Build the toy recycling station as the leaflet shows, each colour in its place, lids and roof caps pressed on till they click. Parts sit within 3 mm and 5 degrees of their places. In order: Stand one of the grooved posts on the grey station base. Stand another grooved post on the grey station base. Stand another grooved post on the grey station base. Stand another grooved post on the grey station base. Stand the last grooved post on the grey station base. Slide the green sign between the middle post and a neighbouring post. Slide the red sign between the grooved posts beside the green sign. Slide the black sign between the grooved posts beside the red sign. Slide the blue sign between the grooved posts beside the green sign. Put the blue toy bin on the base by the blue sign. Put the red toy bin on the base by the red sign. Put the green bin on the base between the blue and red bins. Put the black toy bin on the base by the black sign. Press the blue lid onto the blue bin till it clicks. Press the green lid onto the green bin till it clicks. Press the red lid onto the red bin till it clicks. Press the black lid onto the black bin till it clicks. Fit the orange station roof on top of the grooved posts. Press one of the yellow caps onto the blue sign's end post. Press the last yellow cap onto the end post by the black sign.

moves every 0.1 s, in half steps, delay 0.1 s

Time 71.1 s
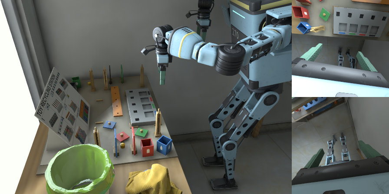C532 R588607582500600500500500600110e611495628 L526626497501600500499500600110e583580447

hold
B503501503
B509505512
B518511523
B527517535
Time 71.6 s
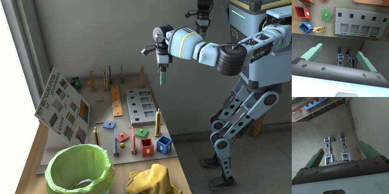C532 R586607579499600500497500600110e608495626 L525626493500600500496500600110e583580445

B535523545
B541527553
B546531560
B550534566
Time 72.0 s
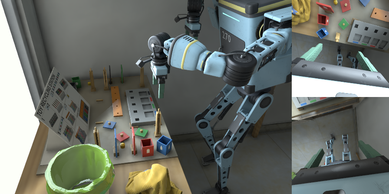C532 R564607553500600500480500598110e577495602 L519626457501600500479500598110e585580420

B553536570
B554537572
B554537573
B553536571
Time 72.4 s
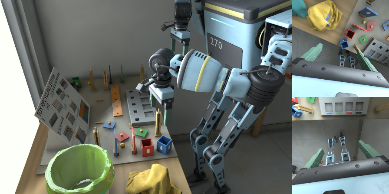C532 R544607514500600500459500591110e546496566 L521626411501600500458500591110e594580389

B550534566
B546531560
B540527554
B534522546
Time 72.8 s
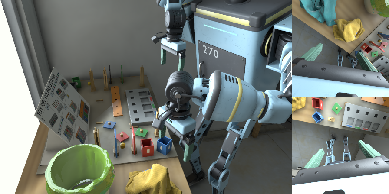C532 R534607478500600500443500582110e526496529 L531627372501600501442500581110e607580365

B526516534
B519511524
B510506513
hold
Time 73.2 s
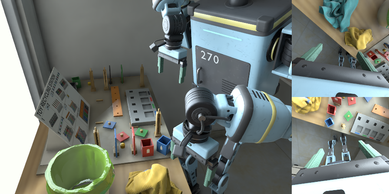C532 R531607463500600500436500577110e520496514 L537627357501600501436500577110e613580357

hold
hold
hold
hold
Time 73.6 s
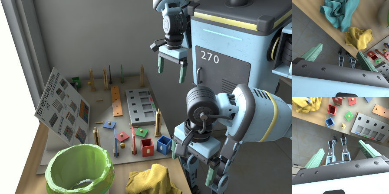C532 R532607463500600500436500577110e520495513 L537626358501600500436500577110e613580356

hold
hold
hold
R496512501500506500500e489508494
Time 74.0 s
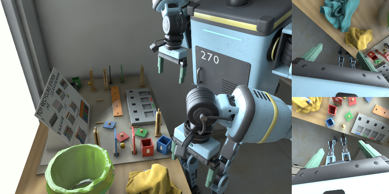C532 R532607463500600500436500577110e520495513 L537626358501600501436500577110e613580356

R490528501500512500500e478516485
R484544501500520500500e473524473
R482556501500526500500e469530463
R477572502500534500500e465540453
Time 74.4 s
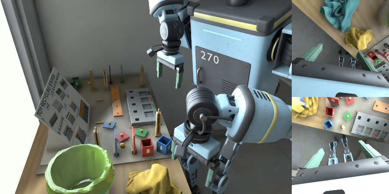C532 R529615463500600500446500584110e516499510 L537626358501600501436500577110e613580356

R474582502500538500500e457552450
R474588502500536500500e434574460
R474584502500536500500e423584478
R479574503500530500500e433580488
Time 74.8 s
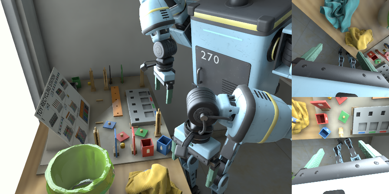C532 R524633464500600501471499596110e505511500 L537626358500600501436500577110e613580356

R484558501499522501460e451564493
R492540500499512501460e469546496 Le501504499
R497526500500506500460e482528498
R499512499500502500460e489514502
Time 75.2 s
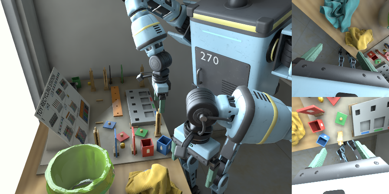C532 R521645464500600500484500599084e493526498 L537626358500600501436500576110e613581356

R499506501500500500465e490516504
Re493512504
R500498500
hold
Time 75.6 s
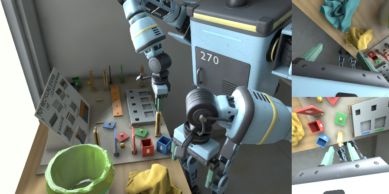C532 R520646464500600500485500599042e491529499 L537626358500600500436500577110e613580356

hold
hold
hold
R500512500e487522504
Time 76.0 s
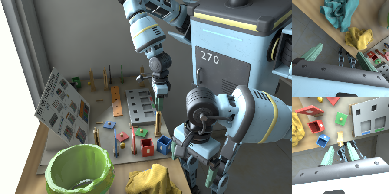C532 R520646464500600500485500599042e491529499 L537626358501600501436500577110e613581356

R500528500e474546504
R500546500e464568508
R501560501e461586508
R500558500e470580508
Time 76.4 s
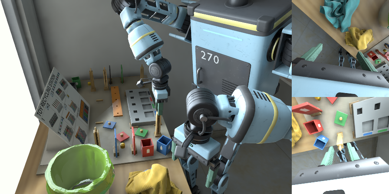C532 R521654464500600500485500599042e486539500 L537626358501600501436500577110e613581356

R501554501e477572507
R499536499e485550508
R500524500e490536509
R500512500e494518505
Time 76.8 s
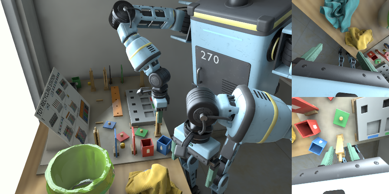C532 R520664464500600501485499599042e481554501 L537626358501600501436500577110e613581356

hold
hold
R500500500500500500460
R500500500500500500460
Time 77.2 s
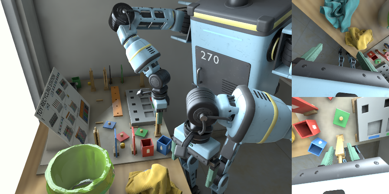C532 R520665464500600500485500599032e480556502 L537626358501600501436500577110e613581356

R500500500500500500467
hold
hold
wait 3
R500484500e494500517
